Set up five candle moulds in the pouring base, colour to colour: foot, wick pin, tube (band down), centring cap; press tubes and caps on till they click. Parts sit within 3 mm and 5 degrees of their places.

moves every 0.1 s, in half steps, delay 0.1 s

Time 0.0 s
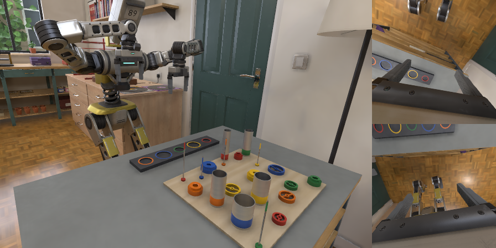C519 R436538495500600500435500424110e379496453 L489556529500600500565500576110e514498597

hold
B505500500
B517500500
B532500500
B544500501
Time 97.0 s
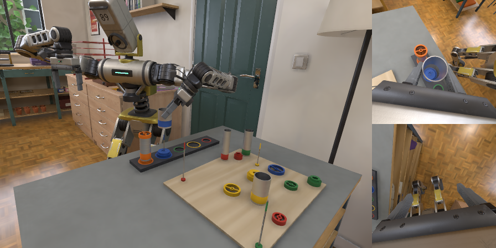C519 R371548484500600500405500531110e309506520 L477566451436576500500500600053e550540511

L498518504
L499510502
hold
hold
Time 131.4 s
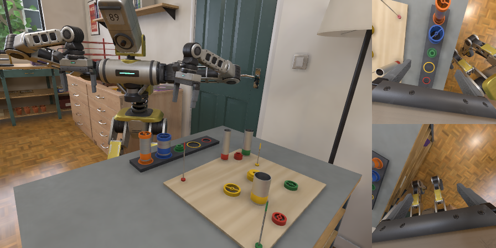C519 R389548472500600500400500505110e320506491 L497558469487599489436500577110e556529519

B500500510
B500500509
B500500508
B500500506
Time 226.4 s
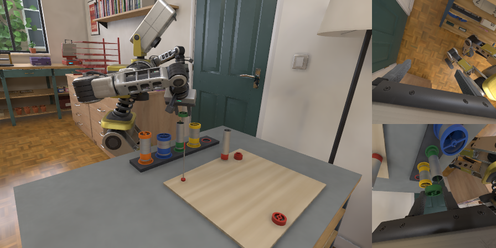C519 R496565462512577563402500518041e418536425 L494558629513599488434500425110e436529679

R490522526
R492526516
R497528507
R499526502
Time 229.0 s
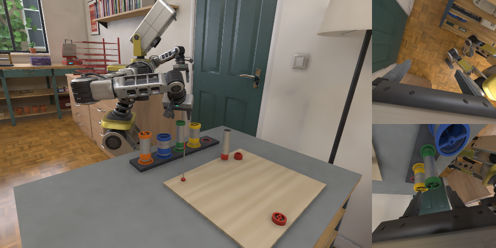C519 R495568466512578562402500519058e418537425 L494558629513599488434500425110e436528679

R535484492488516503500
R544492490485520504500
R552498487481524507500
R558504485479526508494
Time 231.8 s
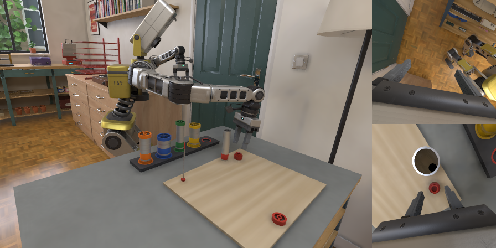C519 R556597450484598495466499594052e494539438 L494558629513599488434500425110e436529679

R500508500
hold
hold
hold
hold
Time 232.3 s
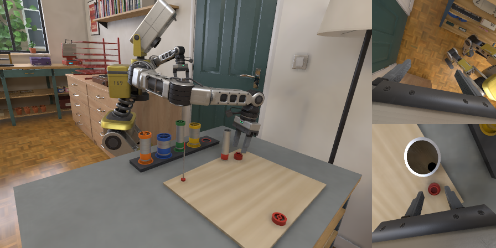C519 R556599450484599494466500594052e494539438 L494558629513599488434500425110e436529679

R500508500
R498518499
R498528499
R501534498
R502528501
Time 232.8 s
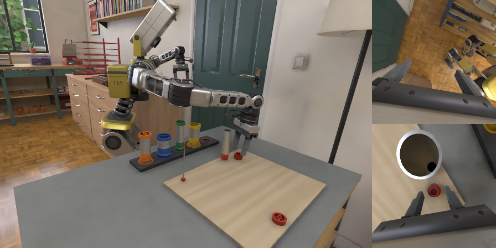C519 R555603450484599494466500594052e494541438 L494558629513599488434500425110e436529679

R500518500
hold
hold
R499500502500500500460
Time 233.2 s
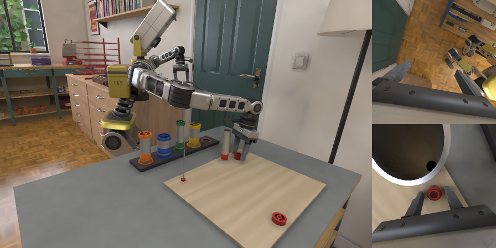C519 R556607450484599494466500594052e495542439 L494558629513599488434500425110e436529679

R500500500500500500460
R500500500500502500462
hold
hold
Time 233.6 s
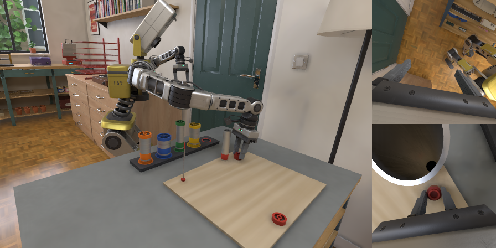C519 R556607450484599495466500594034e495542439 L494558629513599488434500425110e436529679

hold
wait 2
R500490500
R500480500
R499464502
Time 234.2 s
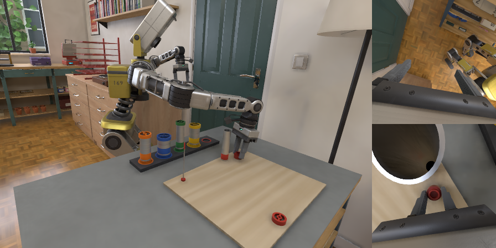C519 R556605450484599495466500594034e494541438 L494558629513599488434500425110e436529679

R496454505
R490458513499502502500
R482468525499506502500
R472482542500510500500
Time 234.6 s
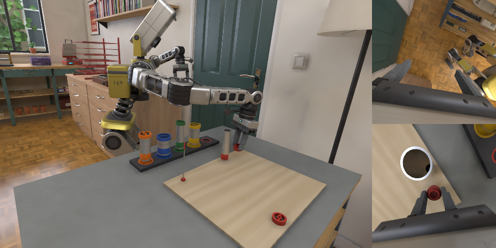C519 R553596453483598494468500595034e493539437 L494558629513599488434500425110e436529679

R464492554500514500500
R453502569500516500500
R445508580500518500500
R441510585502520501500
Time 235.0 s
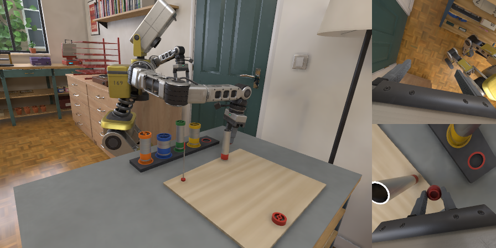C519 R543596468484599496480501598034e490539434 L494558629513599488434500425110e436529679

R441510590502520501500e500502500
R443512586501520503500e506502505
R448512579502520501500
R458518562500516500500
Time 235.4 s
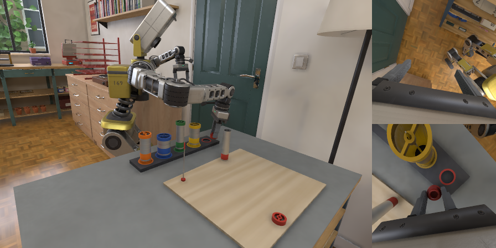C519 R531598487483599499495500600034e490540435 L494558629513599488434500425110e436529679

R470522546500510500500
R484520526502506501500
R493514510
R499508502
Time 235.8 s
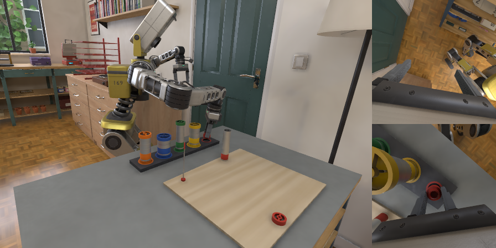C519 R526602493483598500500500600034e492542436 L494558629513599488434500425110e436529679

hold
hold
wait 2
R501504498
R502510496
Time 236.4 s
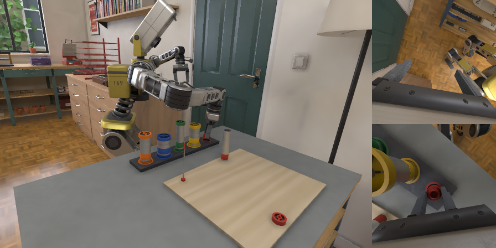C519 R526603493483599500500500600034e492543436 L494558629513599488434500425110e436529679

R502516496
R501516498
R500516500
R500514500
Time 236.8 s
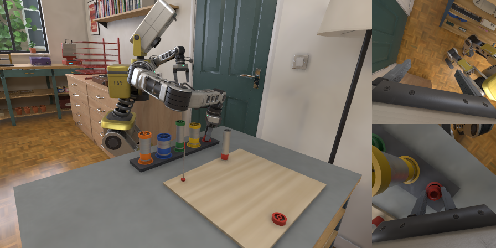C519 R527606493483598501500500600034e491544436 L494558629513599488434500425110e436529679

R500510500
hold
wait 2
R500502500500500500518
hold
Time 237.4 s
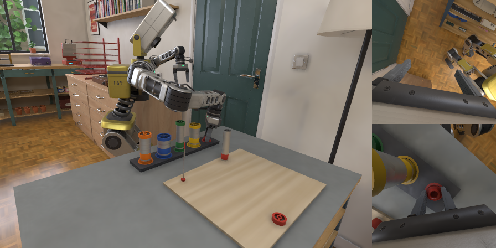C519 R527607493483598500500500600045e491544436 L494558629513599488434500425110e436529679

R500500500
hold
hold
R500490500
R500480500
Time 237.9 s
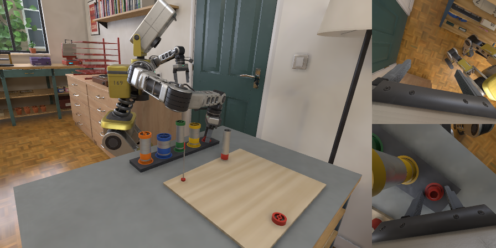C519 R526606493483598500500500600052e491544436 L494558629513599488434500425110e436529679

R501462498
R501446498
R498440495498500499500
R496444489
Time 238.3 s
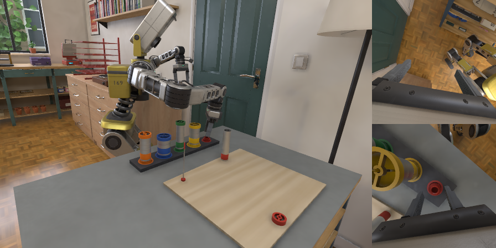C519 R526596492483599500500500600052e491540435 L494558629513599488434500425110e436529679

R493450481499500497500
R490456473500500496500
R488462464501500494500
R487466457501500494494
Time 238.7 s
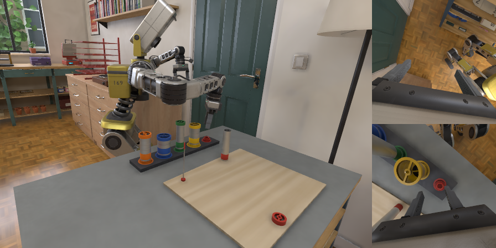C519 R524586486487599500500500600052e485537431 L494558629513599488434500425110e436529679

R482466448501500494500
R479470440500500491500
R475474429501500489500
R473476419499500488500
